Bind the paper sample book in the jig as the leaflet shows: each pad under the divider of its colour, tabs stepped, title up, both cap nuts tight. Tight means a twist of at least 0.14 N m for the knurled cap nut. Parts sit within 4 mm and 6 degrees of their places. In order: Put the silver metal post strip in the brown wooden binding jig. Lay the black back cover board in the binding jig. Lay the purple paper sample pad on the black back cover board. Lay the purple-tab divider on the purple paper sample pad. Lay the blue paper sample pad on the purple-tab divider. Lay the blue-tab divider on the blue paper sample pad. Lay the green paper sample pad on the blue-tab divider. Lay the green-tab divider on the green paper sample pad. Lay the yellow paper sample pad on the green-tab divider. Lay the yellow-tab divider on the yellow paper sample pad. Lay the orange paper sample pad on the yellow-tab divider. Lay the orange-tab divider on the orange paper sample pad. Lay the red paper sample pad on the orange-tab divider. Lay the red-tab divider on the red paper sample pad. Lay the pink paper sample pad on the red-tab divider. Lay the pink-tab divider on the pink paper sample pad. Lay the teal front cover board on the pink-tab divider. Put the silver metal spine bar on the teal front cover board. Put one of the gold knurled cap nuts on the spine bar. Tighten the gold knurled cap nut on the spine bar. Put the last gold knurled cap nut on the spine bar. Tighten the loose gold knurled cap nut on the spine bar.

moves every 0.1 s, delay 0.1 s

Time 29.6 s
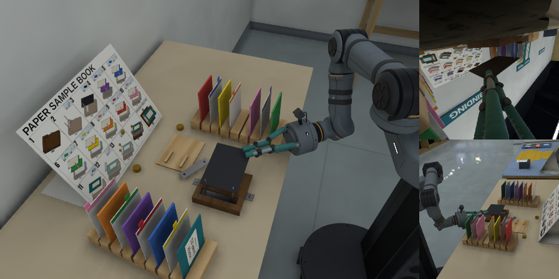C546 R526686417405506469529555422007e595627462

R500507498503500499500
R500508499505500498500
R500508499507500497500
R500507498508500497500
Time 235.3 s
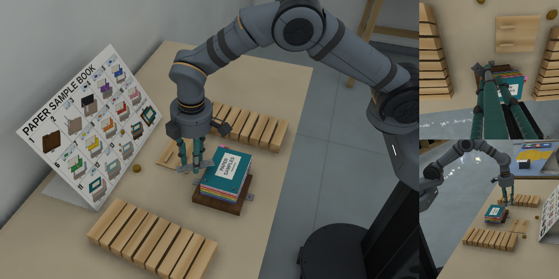C546 R491679403499600499477500597035e539576399

R535494494500534498500
R528499496500528498500
R521502497500521499500
R515504497500515499500
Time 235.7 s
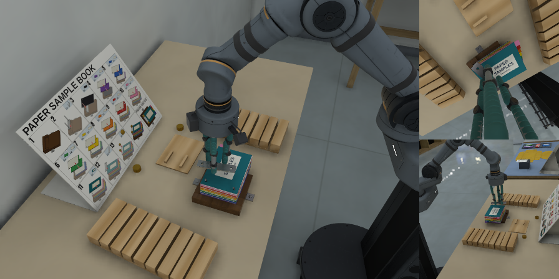C546 R505677401500600500525501597035e550567395

R509507498500509499500e503504496
R504510499500504499500
R501507500
hold
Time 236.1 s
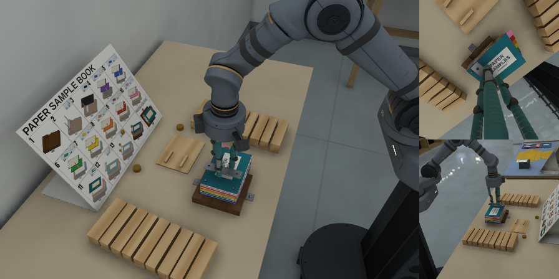C546 R508680400501600499536500593035e552567394

R500500500
hold
hold
hold
hold
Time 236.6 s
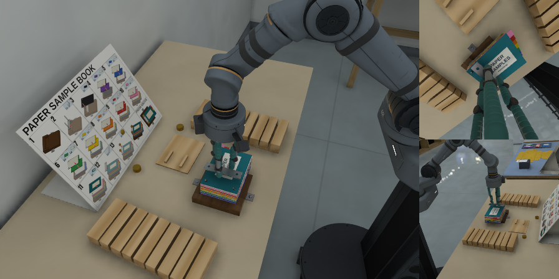C546 R508681400501600500536500593035e551568394

hold
R499501495500500501500
R497503490
R496504485
R495503484501500500500
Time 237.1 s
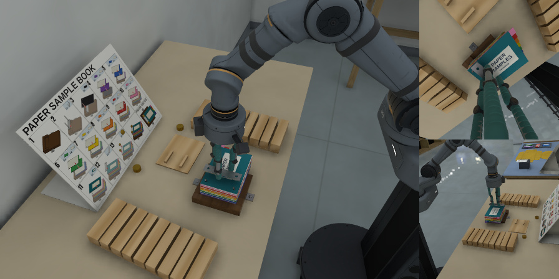C546 R508681398500600499536501593035e551568392

R497502490
hold
hold
hold
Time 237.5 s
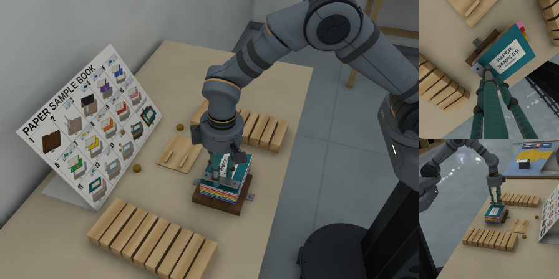C546 R506682394500600501536499593035e550569389

hold
R499502498
R499504497
R499504497
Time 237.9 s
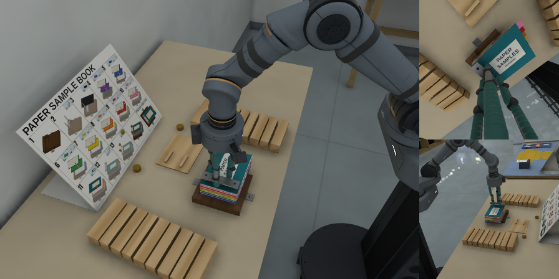C546 R506682394500600500536500593035e550569389

R499504498
R500505499
R500504500
R500503500
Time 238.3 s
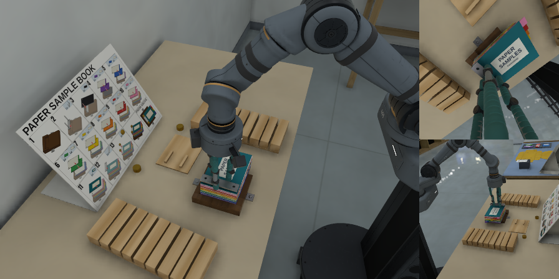C546 R506684393500600500536500593035e549571389

R500502500
R501502500500500501500
R500501500
R500501501
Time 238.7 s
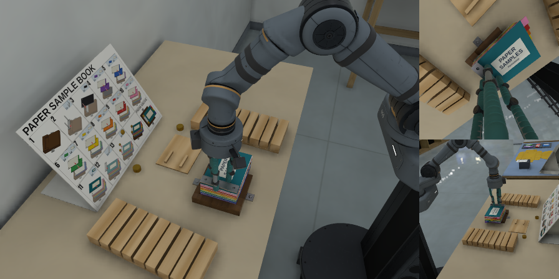C546 R506686393499600500536500593035e549571389

R499502501
R500503500
hold
R500503500
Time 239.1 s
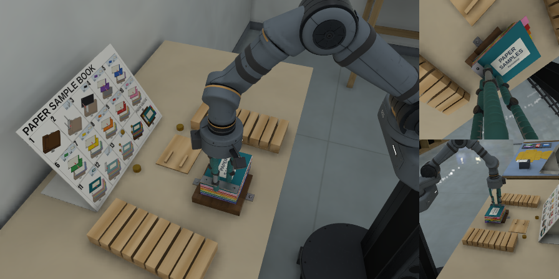C546 R506686393500600500536500593035e549571389

hold
R500500500500500500500
R500498500
hold
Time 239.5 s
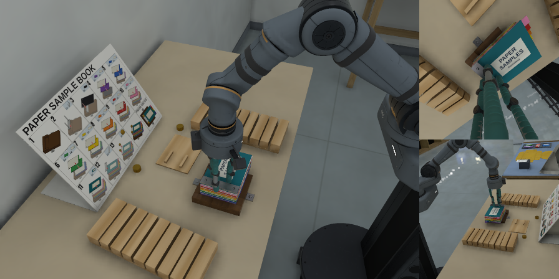C546 R506686393499600500536500593035e549571389

hold
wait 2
R500500500500500500512
hold
hold
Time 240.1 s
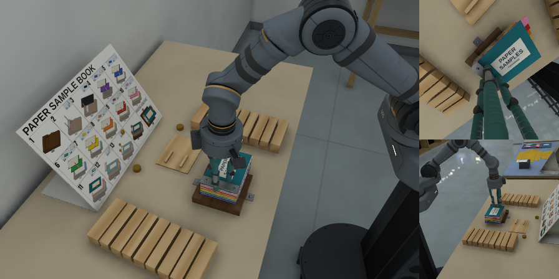C546 R506686393500600500536500593036e549571389

hold
hold
hold
R499491500500499500481
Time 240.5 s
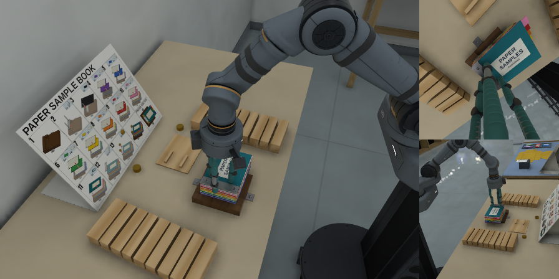C546 R506686393499600500536500593047e549571389

R496484502501497501500
R485487506502492504500
R472494511502485506500
R456502517503478508500
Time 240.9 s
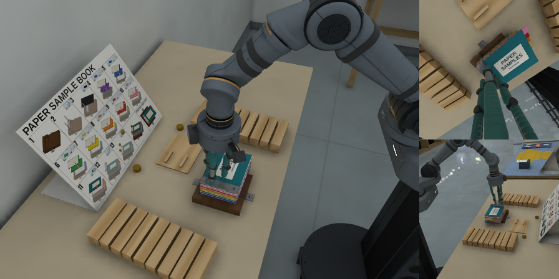C546 R502681394495600502527500596029e550569389

R445507521503473510500
R440509522504471511500
R438509523504471512500
R438509522504471513500
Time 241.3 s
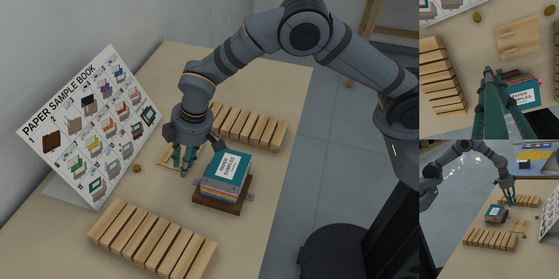C546 R478684403481598502488495599028e541576396

R439509523503471513500
R444509521503473512500
R450510518503476511500
R461512512502482509500
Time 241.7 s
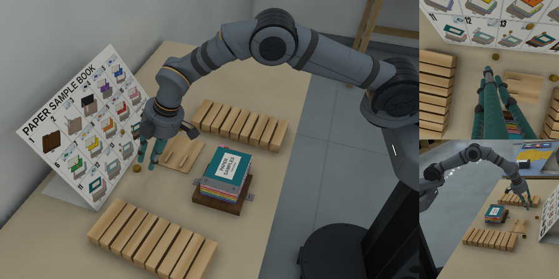C546 R453688412466594496451486586028e531589407

R471514508500489506500
R481516503500495504500
R488516501
R494510499
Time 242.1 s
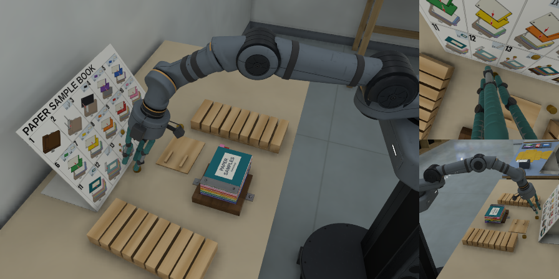C546 R443694415461592492440481577028e526603415

hold
hold
hold
R499501499
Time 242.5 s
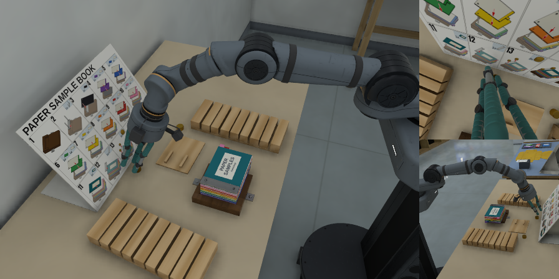C546 R442696416460591492440481578028e525606415

R499502499
R499503500
R499504500
R499505499
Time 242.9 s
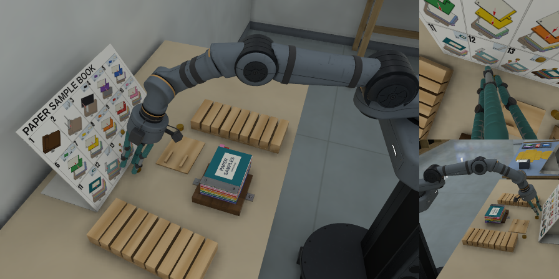C546 R441697415460591492440481578028e525607415

R499505499
R500505500
R500505500
R500505500
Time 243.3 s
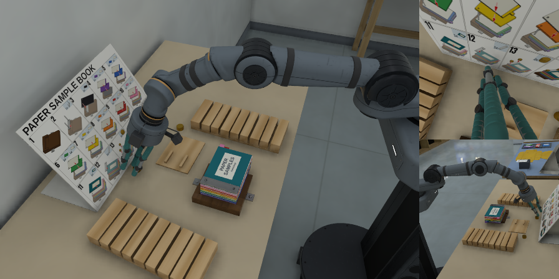C546 R441699415460591492440481578028e525609415

R500505500
R500506500500499500500
R500500500500500500500
hold
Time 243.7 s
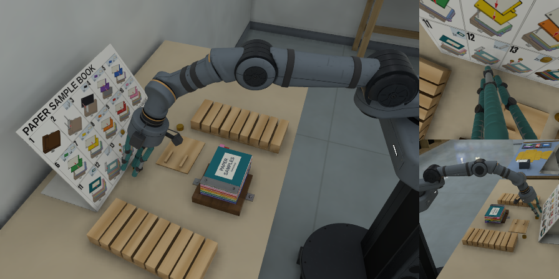C546 R441700415460591492440480577028e525610415

hold
hold
hold
hold
hold
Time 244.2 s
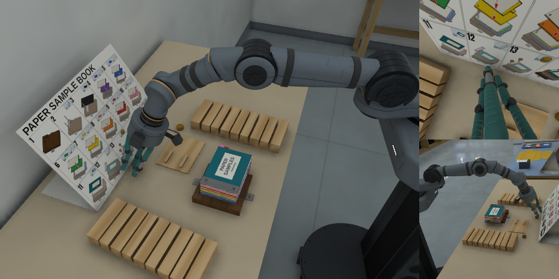C546 R441700415460591492440480578028e525609415

R501501500
R502502499499499500500
hold
R504503498
R508503496
